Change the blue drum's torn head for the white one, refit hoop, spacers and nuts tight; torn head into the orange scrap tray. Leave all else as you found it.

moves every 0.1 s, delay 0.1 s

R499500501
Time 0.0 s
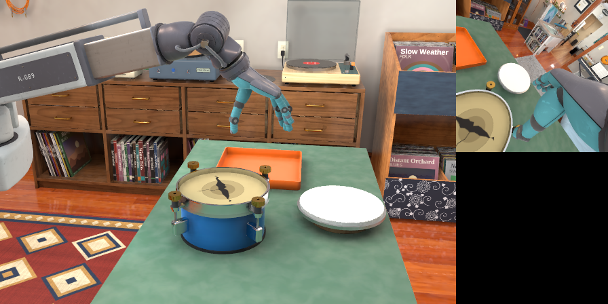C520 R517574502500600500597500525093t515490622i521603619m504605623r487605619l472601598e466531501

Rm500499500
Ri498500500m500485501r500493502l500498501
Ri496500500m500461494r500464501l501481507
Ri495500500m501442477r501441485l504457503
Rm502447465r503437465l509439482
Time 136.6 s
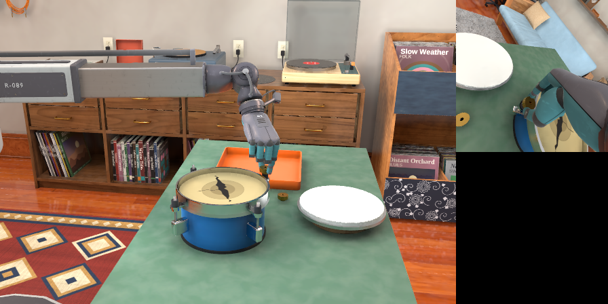C520 R524610530499600501545501411005t514528622i517563622m506533580r492530572l484531563e483561553

R500501500500444499500i504474491m501499496r500499496
R501501500501444499500m500499496r500499496l500500498
R501501500501444499500t502530487m500499496r500500496
R501500501501447498500t501522491i502479493m500500498r500500497
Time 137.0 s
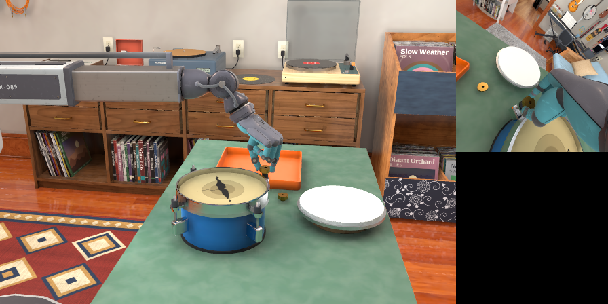C520 R524610530498600500596502472004t517529622i517563623m507532575r492528568l483530559e472561537

R501500501501466498500t501508498i500493499m500500501r500500501
Rt501500500i499500500m500501503l500500501
R501500500501498500500t500500499i500501500
Rt499500499i500501500m500500501
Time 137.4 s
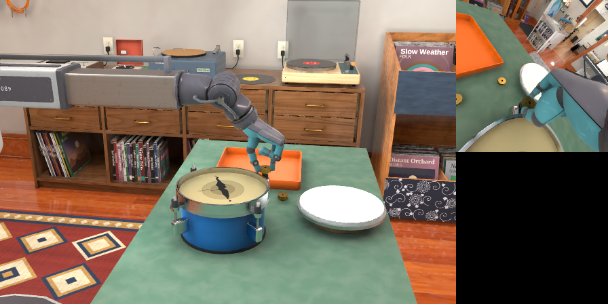C520 R524609530500600499598500522006t518527622i516564623m507532575r492528568l483530558e473561525

Ri500501500
Rt499499500i500504500
Rt500498500
Rt500498500
Ri501500500
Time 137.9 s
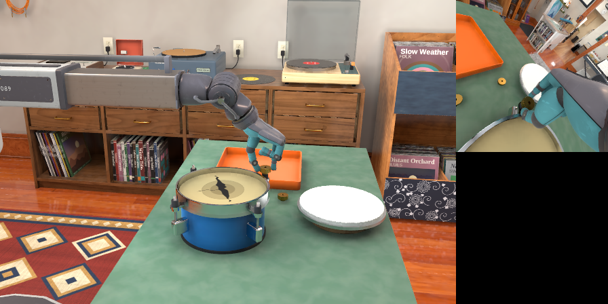C520 R524609530500600500598500522010t517525622i516567623m507532576r492528568l483530559e473561525

Rt499499500i500501500m500501503r500501503l500500504
R499500500t499501500i499501500r500502505l500501505
R499498500500503500500m499503508r500502506
R499499500500520500500t499501500i499501500m499503508r499502505l499502508
R499501500500538501500t499501500r499501504
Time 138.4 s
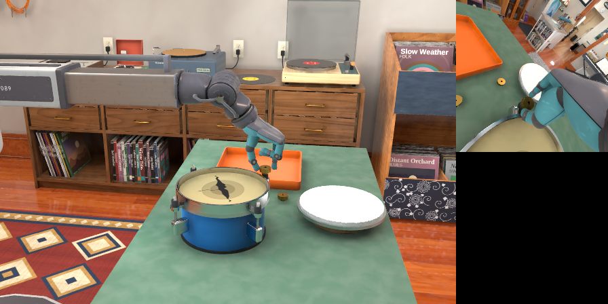C520 R524608530500600500599500517012t516524622i516569623m507534581r492530574l483531563e473561525

R500501500500548501500r499501503l499501506
R501501500499547500500m500501502
R499501502498530499500
R498501505m500501501
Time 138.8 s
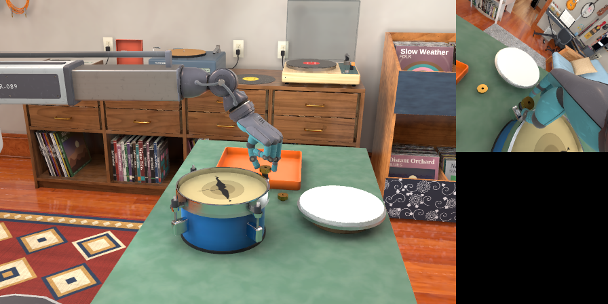C520 R524608530500600501589501455013t515525622i515570623m506536586r491531578l482532569e472560539

R497501513499502500500
R499501519
R512501509
R523501492
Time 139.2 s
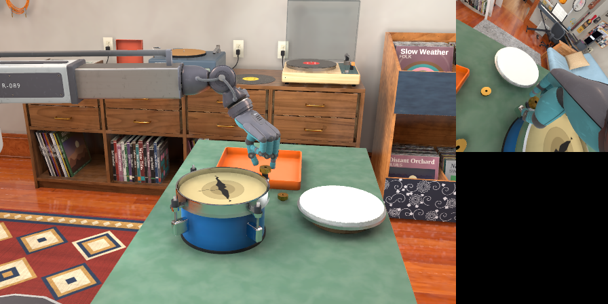C520 R523608536500600500587500451014t515525622i515570623m506536587r491531578l482532570e472561546

R511502483
R492501481
R489500478
R495501476500500500500t495502500
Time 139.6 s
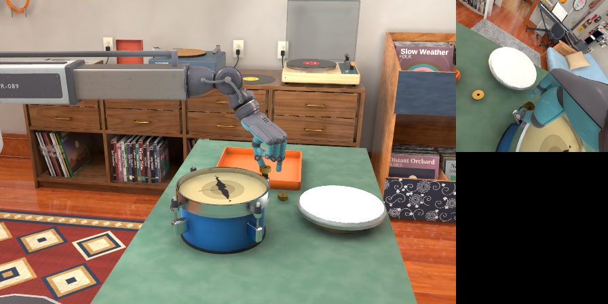C520 R526608529500600500587500451017t520521623i515570623m506536587r491531578l482532570e475561542

R487501488t494507499
R478501507t496510498
R489501517t499504499
R508501519t501501500
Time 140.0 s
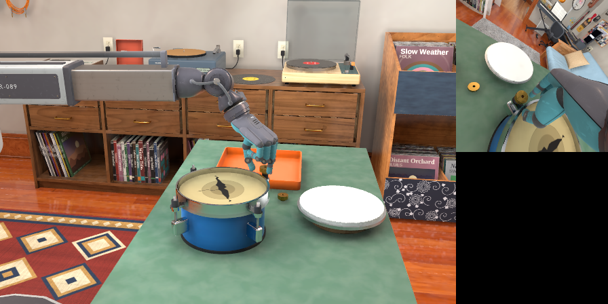C520 R519608527500600500587500451013t514526622i515570623m506536587r491531578l482532570e469560539

R511501522t502499500
R505501522
R513502509
R523502492i500497499
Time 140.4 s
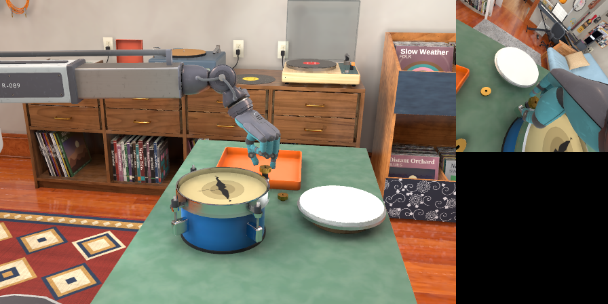C520 R523608535500600500587500451013t515525622i515571623m506536587r491531578l482532570e472560546

R511501483i500499500
R492500481
R489501478i500501500
R495501476t494501500
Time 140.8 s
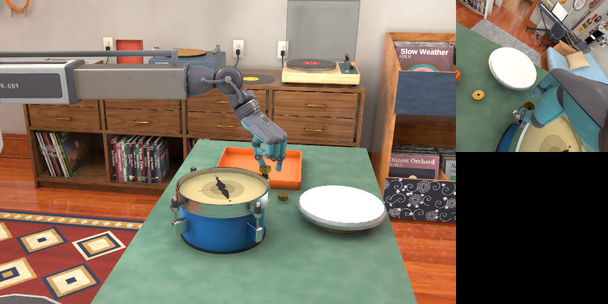C520 R526608529500600500587500451016t521522622i515569623m506536587r491531578l482532570e475560542

R487502488t493507499
R476501505t495510499
R480501509t499504499
Rt501501500
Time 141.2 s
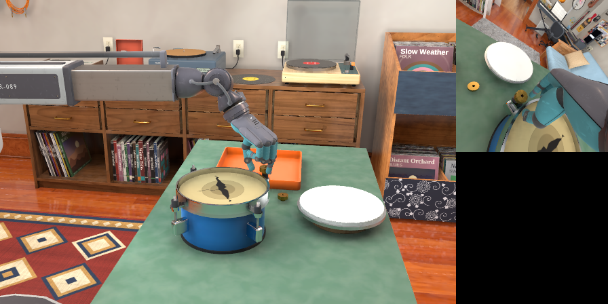C520 R519608526500600500587500451012t513526622i515569623m506536587r491531578l482532570e469560539

R500501501t502499500
hold
hold
hold
R509502508
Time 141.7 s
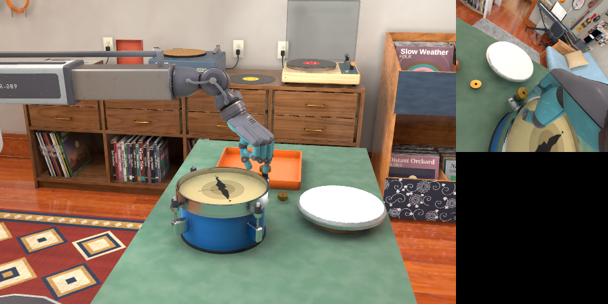C520 R518608527500600500587500451013t515525622i515570623m506536587r491531578l482532570e467560540

R517502516
R512501522
R504501523
R512501509i500497500
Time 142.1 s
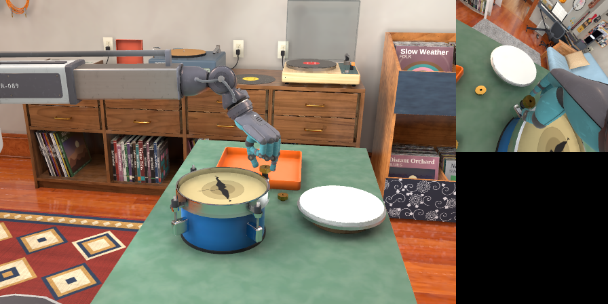C520 R523608532500600500587500451014t515525622i515572623m506536587r491531578l482532570e472560544

R523502491
R512502482
R492501481
R489500478i500501500
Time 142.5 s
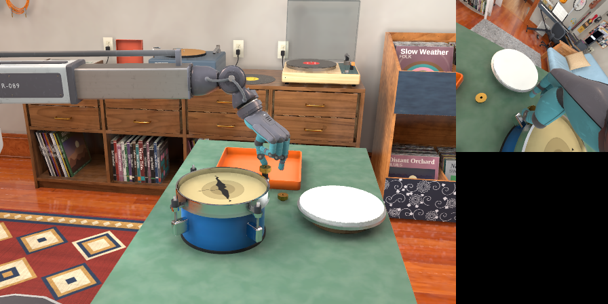C520 R528608532500600500587501451013t517525622i515569623m506536587r491531578l482532570e477560544

R495501476t494501500
R487501488t493507499
R478501506t496510498
R489501517t500504499
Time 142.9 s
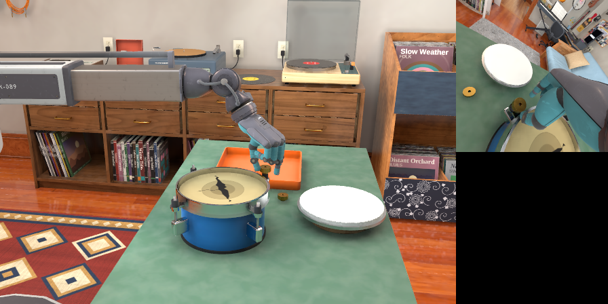C520 R523608525500600500587500451016t514522622i515570623m506536587r491531578l482532570e472560538

R508501520
R511501522t502499501
R505501522i500497500
R512501509
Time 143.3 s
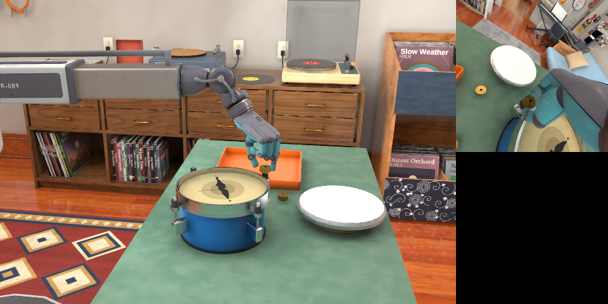C520 R523608532500600500587500451014t514526622i515573623m506536587r491531578l482532570e471560544

R523502492i500497500
R511502482
R492501480
R489500478i500501500
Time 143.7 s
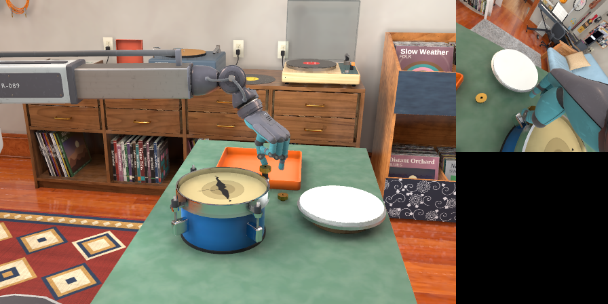C520 R528608532500600500587501451013t516525622i515570623m506536587r491531578l482532570e477560544

R495501476t494501499
R487501489t493507498
R478501507t496510498
R489500517t499504499
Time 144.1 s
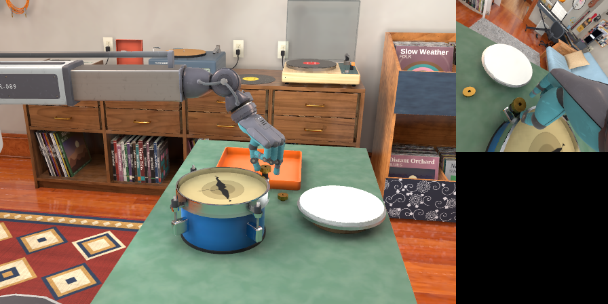C520 R523608525500600500587500451016t515522622i515570623m506536587r491531578l482532570e472560538

R508501519t501501500
R511502522
R505502522t502499501i501497500
R513501509t501499500
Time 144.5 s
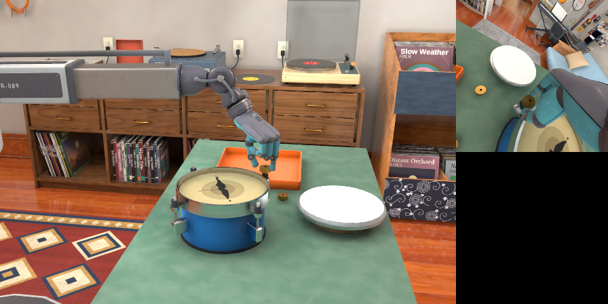C520 R523608532500600500587500451014t514526622i515573623m506536587r491531578l482532570e471560544

R523501492
R511501483
R492501481
R490501478i500501500
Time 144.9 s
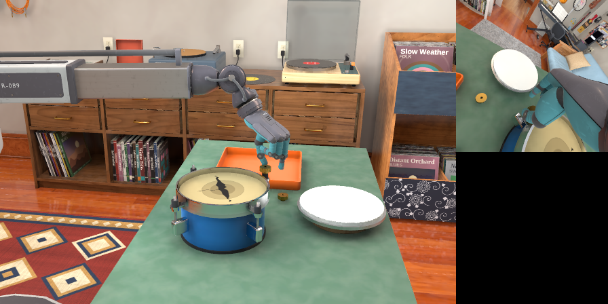C520 R528608532500600500587501451013t516525622i515569623m506536587r491531578l482532570e477560544

R495501476t495501500
R487502488t493506499
R478502506t495510499
R489501517t499504500
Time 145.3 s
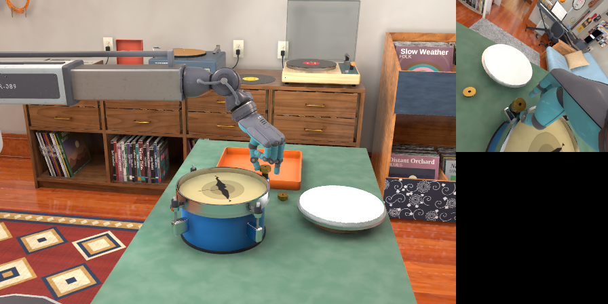C520 R523608525500600500587500451017t515522622i515570623m506536587r491531578l482532570e472560538

R508501519t501501500
R511501522
R505501522i500498500
R512501509t501499500i500497500
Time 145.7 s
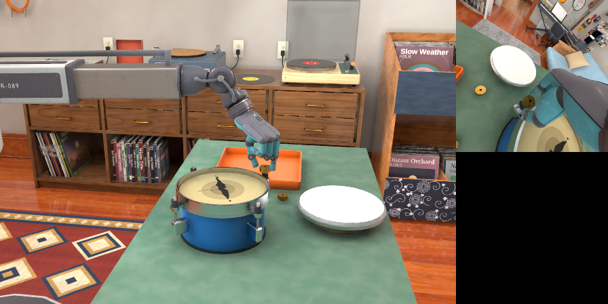C520 R523608532500600500587500451014t514526622i515572623m506536587r491531578l482532570e471560544

R523501492
R511501483
R492501481
R489501478
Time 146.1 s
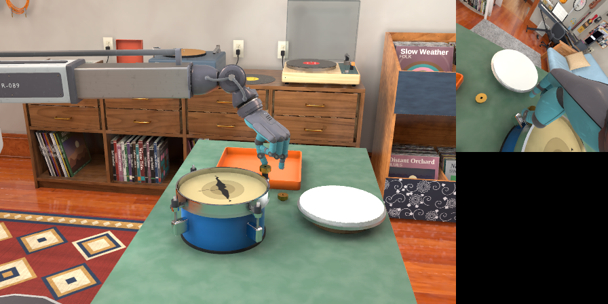C520 R528608532500600500587501451013t516525622i515570623m506536587r491531578l482532570e477560544

R495502476t495501500
R487502488t493506499
R476502505t496510498
R480501509t499504499
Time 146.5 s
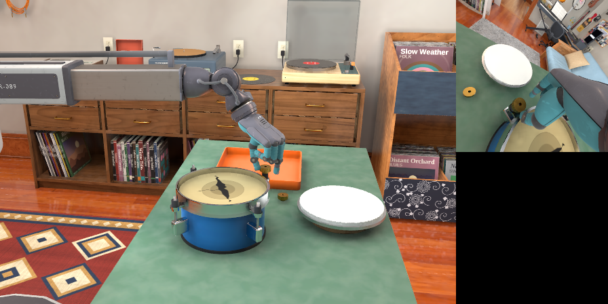C520 R523608525500600500587500451016t515522623i515570623m506536587r491531578l482532570e472560538

R493501504t501501500
Ri500501500
Rt501499500
R502501502
